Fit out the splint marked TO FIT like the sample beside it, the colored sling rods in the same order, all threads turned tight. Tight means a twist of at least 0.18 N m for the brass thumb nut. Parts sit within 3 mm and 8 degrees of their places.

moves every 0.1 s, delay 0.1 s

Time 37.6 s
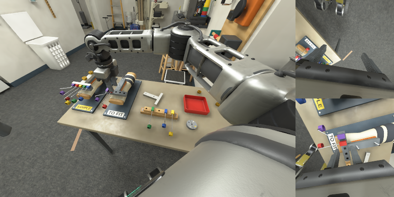C547 R462582342500600503521497598034e533526330 L416550261500600500414500449110e390491194 E469547

R558502485
R560514484
R560520484
R560521484
R560522485e556506487
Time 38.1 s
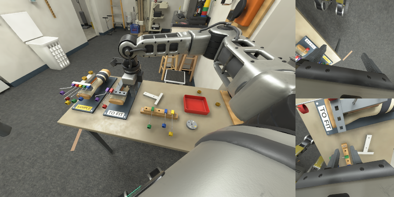C547 R493588334500600504521497598034e565528330 L416550261500600500414500449110e390491194 E469547

R560522485
R559521485
R559521486
R559521487500501499500
R557520487
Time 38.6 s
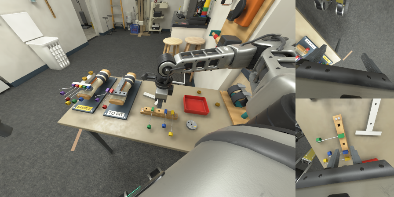C547 R524600326500600503521497598034e595532316 L416550261500600500414500449110e390491194 E469547

R545515488
R531510489
R515505493
hold
hold
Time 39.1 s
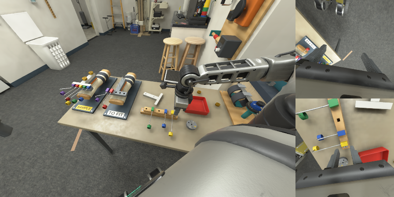C547 R539605322500600503521497598034e607532305 L416550261500600500414500449110e390491194 E469547

hold
R500509501
R500518502
R500516502
R500509501
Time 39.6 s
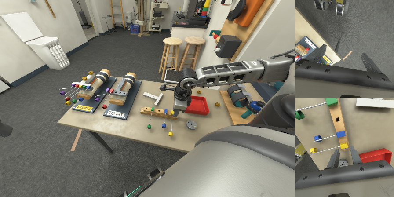C547 R539610322501600503521497598034e605533306 L416550261500600500414500449110e390491194 E469547

hold
R500501500
hold
R500500500500500500476
hold
hold
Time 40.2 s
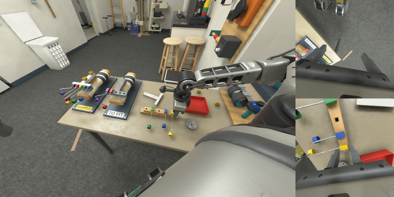C547 R539611322501600503522497598022e605533306 L416550261500600500414500449110e390491194 E469547

hold
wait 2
R500496500
R500489500
R498472500
R491458502
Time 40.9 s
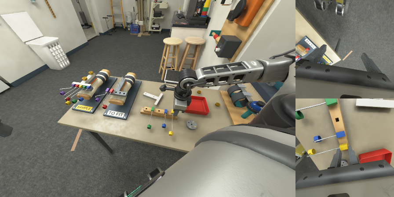C547 R538605322501600503522497598022e606532305 L416550261500600500414500449110e390491194 E469547

R471461509
R450473515501499499500e457494542 Le501500500
R437482516e441492548
R433485514502500499500
R433487514
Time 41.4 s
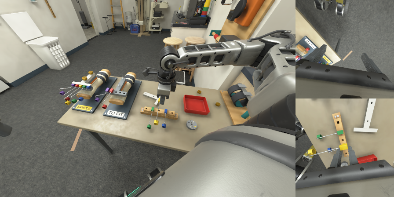C547 R513590329502600505521495598022e584528323 L416550261500600500414500449110e390490194 E469547

R433487515502500501500
R433488516502500501500
R433487516502500500500
R433487517502500500500
R436489516e437491498
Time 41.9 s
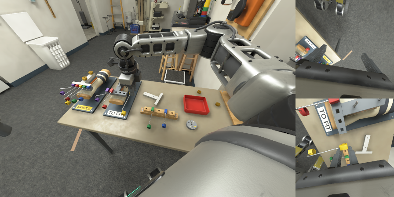C547 R478583337503600507521492597022e548526332 L416550261500600500414500449110e390490194 E469547

R452498513e452495495
R470506510502500501500e471504496
R487507506e488504498
R496504502e496501500
Le499500500
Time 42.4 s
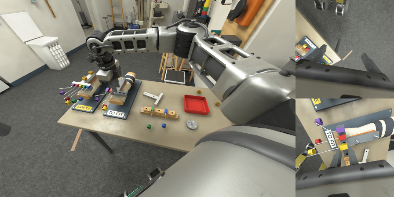C547 R463584341502600509521491597022e533526330 L416550261500600500414500449110e390490194 E469547

hold
hold
hold
hold
R501502501
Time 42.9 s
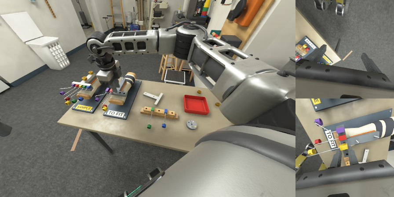C547 R463584341502600509521491597022e533526330 L416550261500600500414500449110e390491194 E469547

R501504502
R501506501
R500507501
R500508500
R500508501
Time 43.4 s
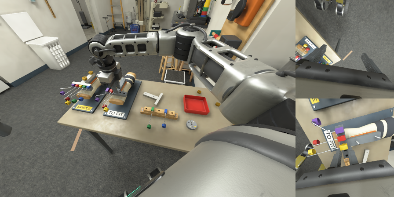C547 R463587341502600509522491597022e534528330 L416550261500600500414500449110e390491194 E469547

R501508501500499500500
R501505501
R500503501
hold
hold
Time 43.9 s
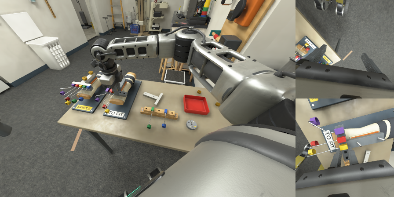C547 R463590342502600509521491597022e534529330 L416550261500600500414500449110e390491194 E469547

hold
R500500500500500500512
hold
hold
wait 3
R501488499
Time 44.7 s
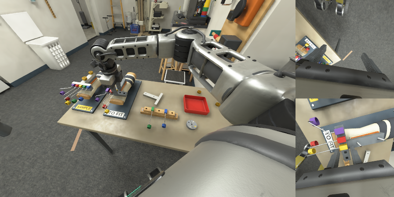C547 R463590342502600509521491597034e534529330 L416550261500600500414500449110e390491194 E469547

R506478497
R524479491
R544490485499500500500e545493505
R555504484498500501500e555498502
R557517484497500501500
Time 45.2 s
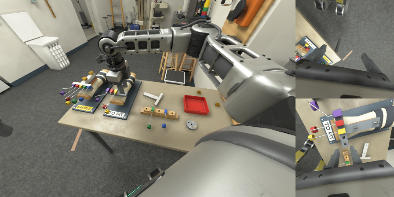C547 R478583337501600508520492598034e550525332 L416550261500600500414500449110e390491194 E469547

R557524484
R556523485498500500500
R555528485497501499500
R550532487
R534531492498500500500
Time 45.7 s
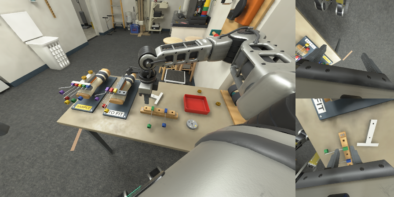C547 R507596329501600504521496598034e578530326 L416549261500600500414500449110e390490194 E469547

R518526496
R506515498
hold
R500500500
hold
R500502501
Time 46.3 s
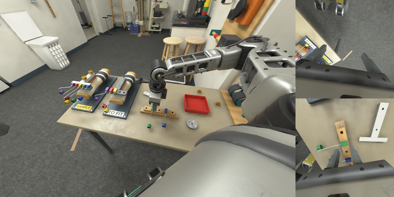C547 R512603328501600503521497598034e583533324 L416549261500600500414500449110e390490194 E469547

R500509501
R500517501
R500515501
R500509500
hold
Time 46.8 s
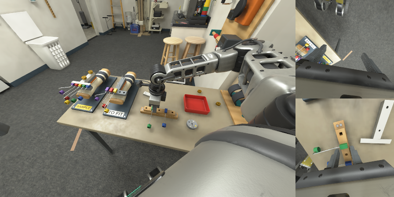C547 R512609328501600503521497598034e582535324 L416549261500600500414500449110e390490194 E469547

R500501500
R500500500500500500476
hold
R500500500
hold
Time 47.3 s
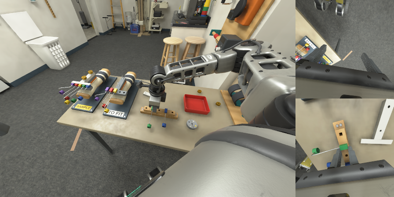C547 R512609328501600503521497598022e582535324 L416549261500600500414500449110e390490194 E469547

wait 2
R500496500
R500490500
R497472500
R492456501
R476451505501500499500
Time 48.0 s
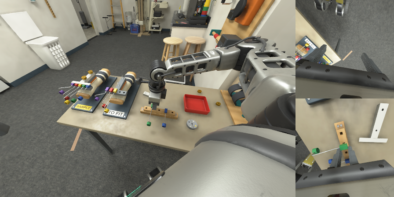C547 R511598328500600503521497598022e582532324 L416549261500600500414500449110e390490194 E469547

R459456510502500499500e460482516
R445468514502500499500e444484518
R439478517502500499500e440486514
R436485517503500500500e436492509
R438489517503500500500e439495503
